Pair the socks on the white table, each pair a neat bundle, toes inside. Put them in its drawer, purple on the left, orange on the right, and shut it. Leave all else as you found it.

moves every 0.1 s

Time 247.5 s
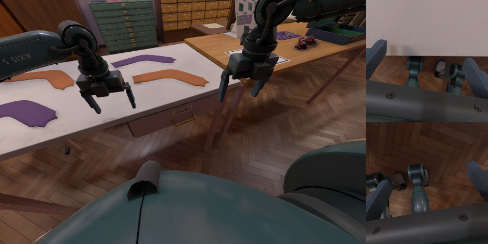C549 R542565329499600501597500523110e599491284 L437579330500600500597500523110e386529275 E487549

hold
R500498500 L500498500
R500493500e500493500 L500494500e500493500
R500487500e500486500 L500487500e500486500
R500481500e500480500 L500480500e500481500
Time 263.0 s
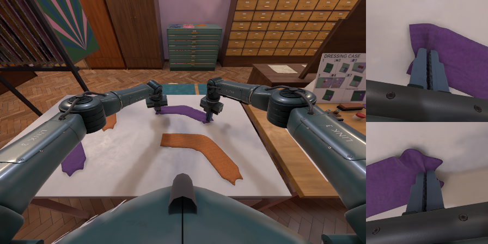C545 R533625376500600500574500433002e565552310 L459625397491591540598500522004e433557309 E500545

R500503500 L500503499
R500491500 L501491499
R498476501 L502477499
R497463501 L503463500
R497458501 L503458499
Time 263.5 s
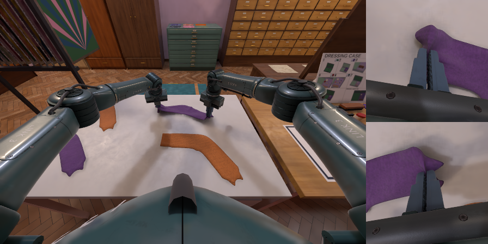C545 R533614376500600500574500433002e566547310 L460614396491591540598500522004e430552310 E500545

R498458502 L503458499
R497461501 L503461499
R498475500 L502475500
R499491500
hold
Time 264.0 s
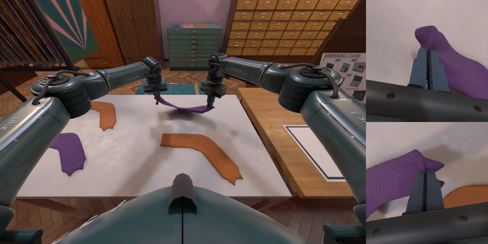C545 R532601376500600499574500433002e567539310 L461601396491591540598500522004e428544310 E500545

L500501500
hold
hold
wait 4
B500501500
B500503500
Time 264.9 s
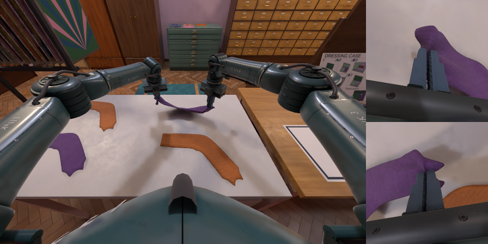C545 R532601376500600499574500433002e567539310 L461601396491591540598500522004e428544310 E500545

B500506500
B500509500
B501511500
B501514500
B501516500
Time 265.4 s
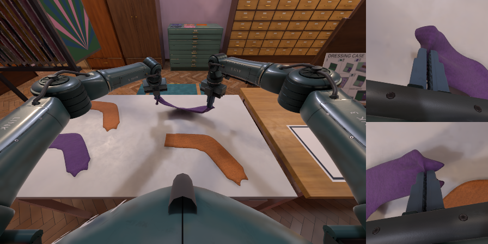C545 R531601376500600499574500433002e568539310 L461601396491591540598500522004e429544310 E500545

B502519500
B502521500
B502524500
B502526500
B502528500
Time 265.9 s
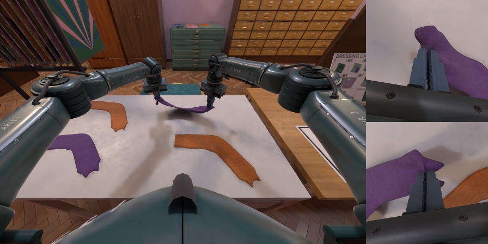C545 R532601376500600499574500433002e568539310 L461601396491591540598500522004e429544310 E500545

B502530500
B502532500
B503534500
B503535500
B503536500
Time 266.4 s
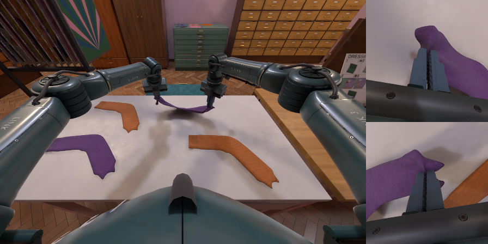C545 R532601376500600499574500433002e569539310 L461601396491591540598500522004e430544310 E500545

B503538500
B503539500
B503540500
B503540500
B503541500
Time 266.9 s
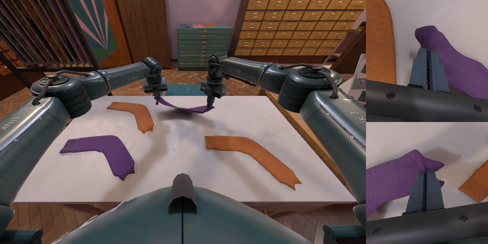C545 R532601376500600499574500433002e569539310 L461601396491591540598500522004e430544310 E500545

B503541500
B503541500
B503541500
B503541500
B503541500
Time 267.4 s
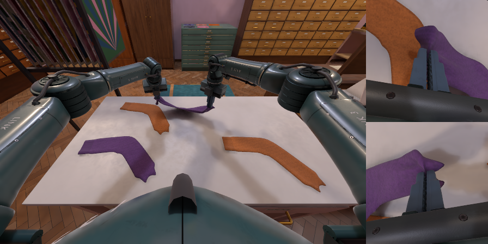C545 R532601376500600499574500433002e569539310 L461601396491591540598500522004e430544310 E500545

B503540500
B503539500
B503538500
B503537500
B503536500
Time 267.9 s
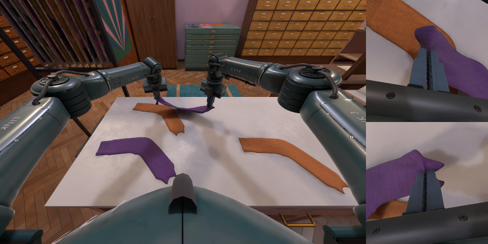C545 R532601376500600499574500433002e569539310 L461601396491591540598500522004e430544310 E500545

B503535500
B503533500
B502531500
B502529500
B502527500
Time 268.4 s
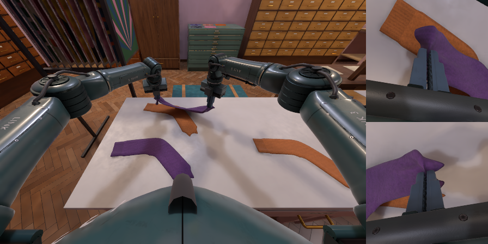C545 R532601376500600499574500433002e569539310 L461601396491591540598500522004e430544310 E500545

B502525500
B502523500
B502520500
B502518500
B501515500
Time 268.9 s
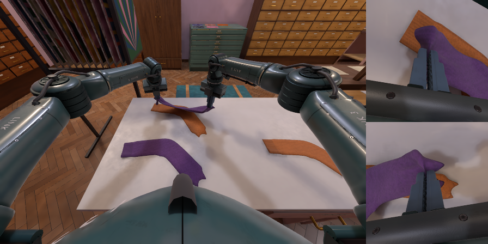C545 R532601376500600499574500433002e568539310 L461601396491591540598500522004e429544310 E500545

B501512500
B500510500
B500508500
hold
B501502500
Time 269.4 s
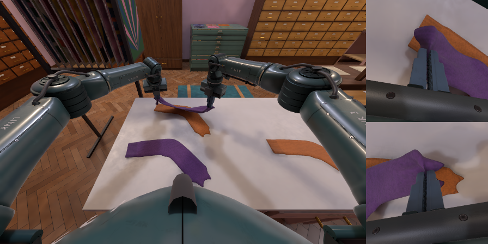C545 R532601376500600499574500433002e567539310 L461601396491591540598500522004e428544310 E500545

hold
hold
hold
hold
hold
hold
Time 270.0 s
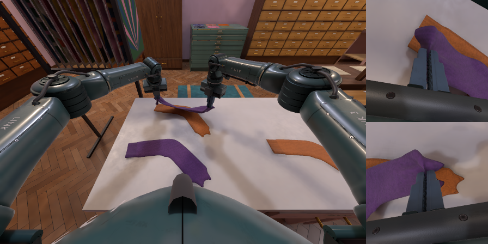C545 R532601376500600499574500433002e567539310 L461601396491591540598500522004e428544310 E500545

R495501481500501500500 L496501483499501500500
R490502462500502500500 L491502465498502500500
R488501450500502500500 L487502454498502499500
R487501447500502500500 L488502452498502499500
R486502445500503500500 L487503451497502499500
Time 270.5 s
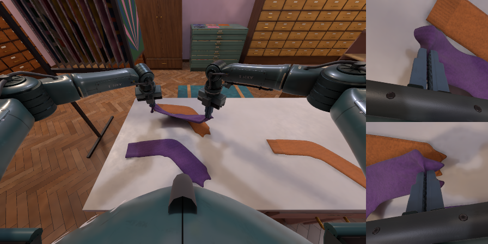C545 R526602355500600500572500430002e581536307 L456602377493592538598500519004e410542304 E500545

R486503444 L487503450497502499500
R486503445500502500500 L487503450497502500500
R486502446499503500500e512494494 L488504450497502500500
R486502445499503500500e507493496 L488504450497502500500
R486503445499503500500e502493498 L487503450497502499500
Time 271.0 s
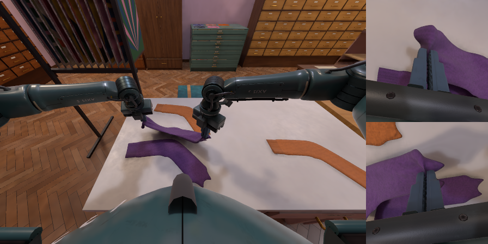C545 R519604326500600500569500427002e589533303 L450604351495594534599500515004e392541294 E500545

R486505446e500497500 L487505451497502499500
R486507448500502500500 L487508453497502500500
R488513456 L489514460498502500500
R491519468499501500500 L492519470
R494524479 L494524479
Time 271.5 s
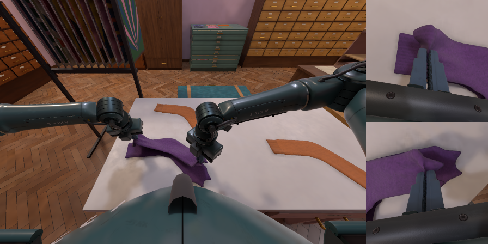C545 R513611304500600500566500425002e586534305 L445611331496595532599500512004e381543283 E500545

R495527485 L495527485499500500500
R496527489 L496528488
R496527490500501500512 L496527490499500500510
R498519492 L496519493
R501508494500500500524 L495508497500500500520
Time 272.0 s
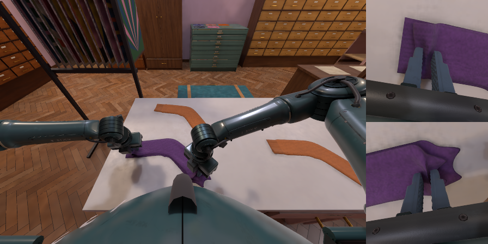C545 R512623298500600500566500425017e582543306 L442623326496595530599500512018e379549280 E500545

R503500496 L496501499
R503499497 L496499499
R502499498
L498499500
hold
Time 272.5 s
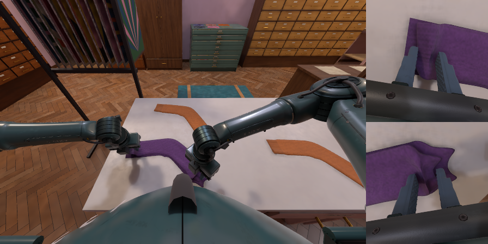C545 R513623297500600500566500425027e583543306 L441623325496595531599500512027e378549278 E500545

hold
hold
R502486499 L497486500
R501473500500499500505e505479498 L492472500499501500500
R492471510500496500500e495478501 L486468501498502500500
R481478522500492500509e487487504 L482473503497503500500
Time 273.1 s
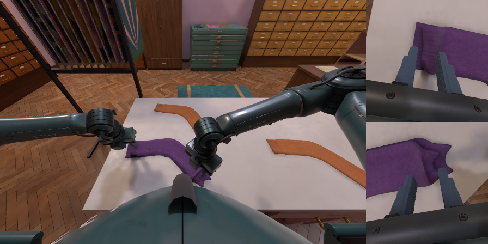C545 R512615299500600500568500426032e583537306 L438614325497596529599500511027e375545275 E500545

R472485533500490500500e476495508 L479479506496504499500e489488485
R468489537500489500507 L478482506495504499503
R466492539500488500500 L478484505495504500500
R467495539500488501504 L478486505495504500500
R471501535501489501500 L476484505495504500500
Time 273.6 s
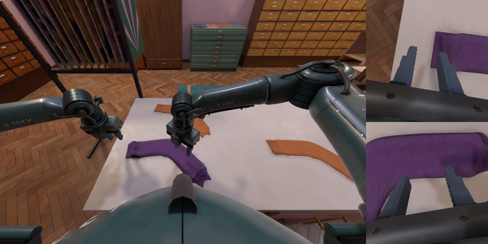C545 R496609317500600499581500442050e569536310 L426605328500598521600500503030e371541267 E500545

R476511528501491500500 L475484505496504500500
R486522517501495500500 L478487503
R495527507 L483491501499501500500
R500519501 L491495500
hold
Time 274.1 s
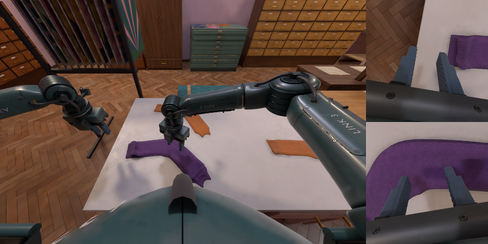C545 R489618325500600500586500449050e560543311 L417599329501598518600499499030e368540262 E500545

R500501500
hold
hold
hold
R500511499
R500520499
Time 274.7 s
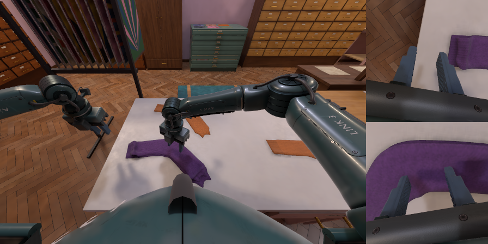C545 R489621325500600500586500449050e560544311 L417599329500598518600500500030e368540262 E500545

R500520499
R500513501
hold
R500502500
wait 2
R500502499500500500490
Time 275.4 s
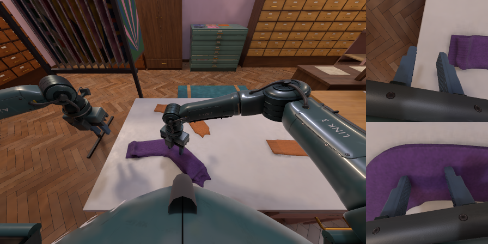C545 R489626325500600501586500448050e559547311 L417599329500598518600500500030e368540262 E500545

R500502499500500500490
R500502499499500500490
R500502499499500500490
R500502499500500500490
R500502499500499500490
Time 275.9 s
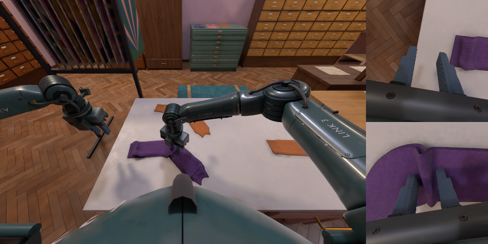C545 R489626325500600500586500448027e559547311 L417599329500598518600500500030e368540262 E500545

R501502500500499500490
R501502500500500500490
R501502500500500500491
R500502500500500500494
hold
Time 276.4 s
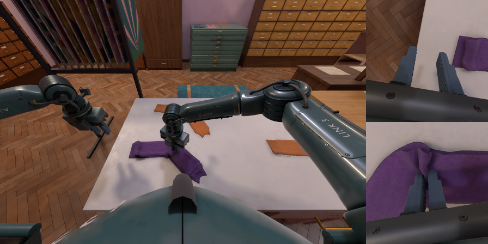C545 R489626325500600501586501449006e559547311 L417599329500598518600500500030e368540262 E500545

R500501500
R500495500
R500486500
R501472500500500500490
R502460499
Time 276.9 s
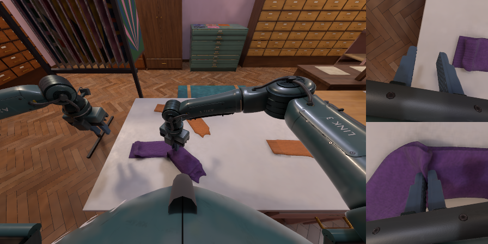C545 R489620325499600501586501449005e560544311 L417599329501598517600500500030e368540262 E500545

R506455498500498500500
R511454496499496500500
R518453493499493500500
R522453490500492500500e524472492
R524453489500491499500e526472490
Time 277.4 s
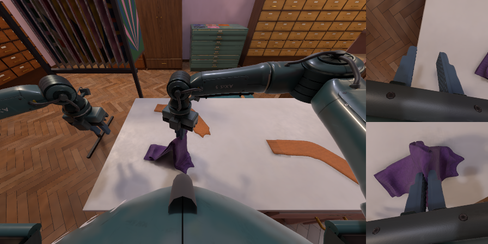C545 R496595322499600501590501457005e570530309 L417598329501598517600500500030e368540262 E500545

R524454489499490499500e525476489
R525454489499490500500e525477487
R525455489499491500500e525480486
R524454489500491500500
R522457490500491499500
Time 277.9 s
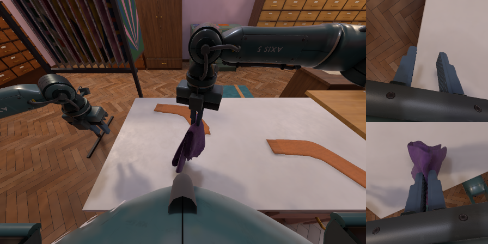C545 R509570316499600500596501473005e584518302 L417598329501598517600500500030e368539262 E500545

R515473494499494499500
hold
hold
hold
R500500500
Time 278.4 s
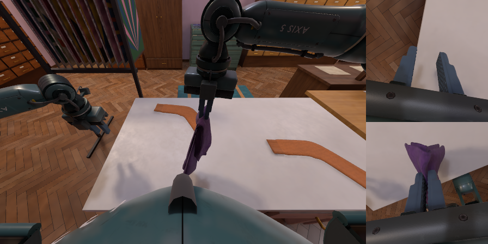C545 R513564314500600499597500478005e586516300 L417598329501598517600500500030e369539262 E500545

hold
hold
R511516495
R522533490501500500500
R529540488
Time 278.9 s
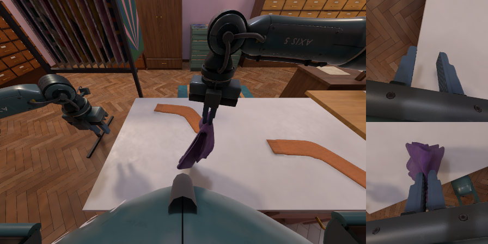C545 R517570313500600500597500477005e591519299 L417598329501598518600500499030e369540262 E500545

R530538488
R532534487e531516483
R535531485
R538528485
R539527484
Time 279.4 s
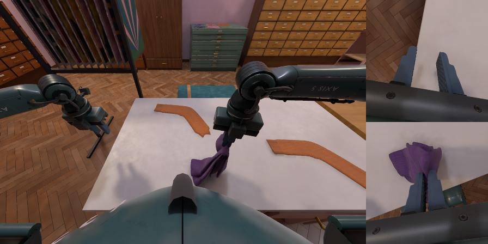C545 R535588306499600500597501477005e608529289 L417598329501598518600499500030e368540262 E500545

R538528485
R536530485
R535532486
R533533487
R531533488
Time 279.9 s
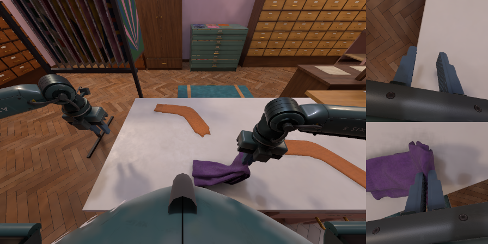C545 R553604298499600500597501477005e623539271 L417598329501598518600499500030e368540262 E500545

R528531489
R524528491
R520525492
R518523493
R516521494500500500515
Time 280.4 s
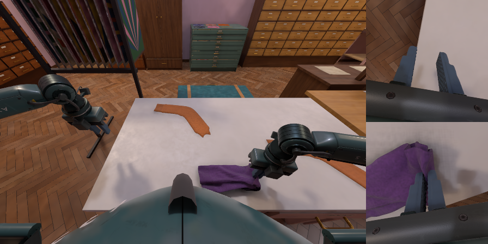C545 R566619294499600500597501477005e629544257 L417598329501598518600500500030e368540262 E500545

R510512496
R504504498500500500528
R502499500
hold
R501499500
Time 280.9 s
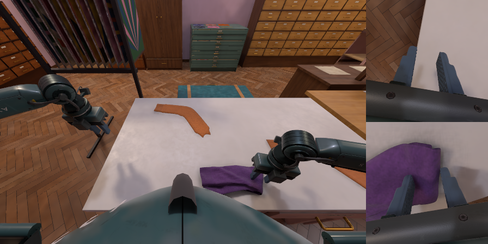C545 R569622293499600500597501477038e630545254 L417598329501598518600500500030e368540262 E500545

hold
hold
hold
R499485501
R497472504500501500500 L501500502
R490473514500505500500e496491516 L509502514502501500500
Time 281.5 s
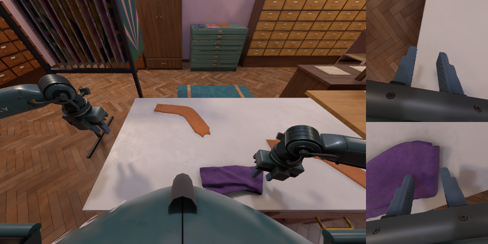C545 R568616293499600500597501477038e630544253 L417598329500598518600500499030e369540262 E500545

R483483525500510499497e490492534 L518504529505502500500
R476492535500514499500e482493547 L524507540507502500500
R472496539500516500500 L526507544507502500500e520499535
R471497541500516500500 L527506545508503500500e523497535
R471498541500516500500 L528505546508503500500e524501533
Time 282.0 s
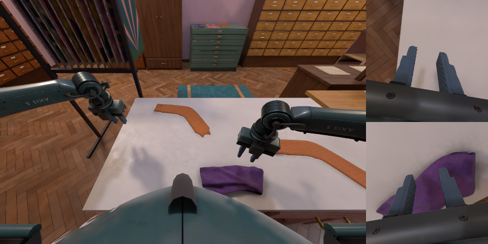C545 R556610310500600500589500454035e621540275 L429601349501596528600500495030e378539279 E500545

R471499541500517500500 L528506546508503499500e526506532
R471498541501517500500 L528505546508503499500e527506530
R471498541501516500497 L528506545509503499500e529505528
R471498541501516500500 L529506545509503499500
R472498541500517500500 L528506546509503499500
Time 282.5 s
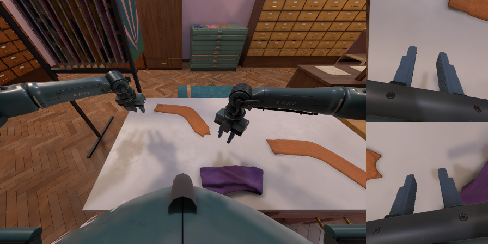C545 R541610332501600500571499430032e604540294 L443604373504591541600500490030e393542294 E500545

R472498541500517501500 L528505546508503499500
R471499541501516500500 L528506545508503499500
R472501540501515500500 L528507544508502499500
R476507534501513500497 L523513538507502499500
R483516526501511500500 L518519529506502499500
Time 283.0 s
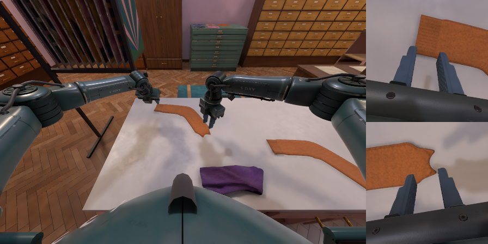C545 R526610352500600500548499412032e584542306 L457609395508585552599500486030e412548305 E500545

R491524514501506500500 L509526516
R497528505 L503528506
R500519501 L500519501501500500500
R500507500 L500507500
hold
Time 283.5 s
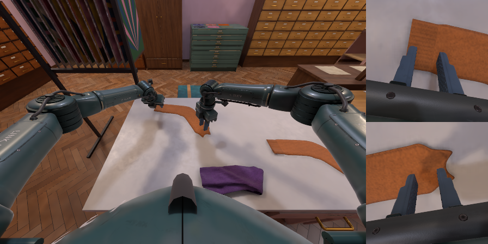C545 R523619356500600500544500410029e578548307 L460619399509583555599500484030e419554306 E500545

R501500500500500500500
hold
R500500500
R500501499 L500501501
R500509498 L501508505
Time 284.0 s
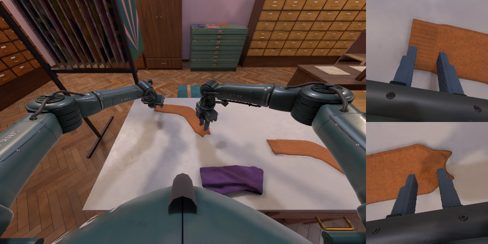C545 R524620356500600500544500410029e579548307 L460619400509583555599500485030e419554307 E500545

R500516498 L502515510
R500516498 L502516510
R500511498 L502511507
R500506499 L501505503
hold
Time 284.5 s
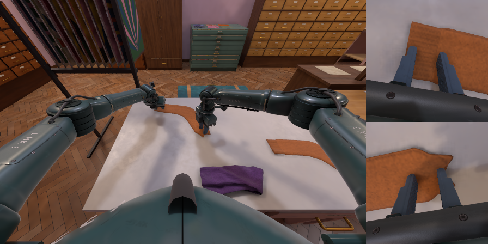C545 R524625356500600501543500410029e578551307 L461624404509583555599500484030e426559308 E500545

hold
R500503499
L500503501
hold
R500504499 L500504501
hold
